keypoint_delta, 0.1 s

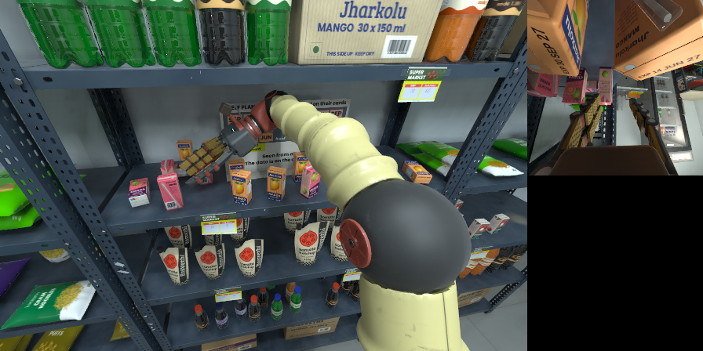R -183 288 469, -80 52 -32, 40 5 -92, 58. Base. Head -10 32. Camera 400, 0 53 85, 100 0 0

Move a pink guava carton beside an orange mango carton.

R498500502500501500500500500 B500500500 E500501
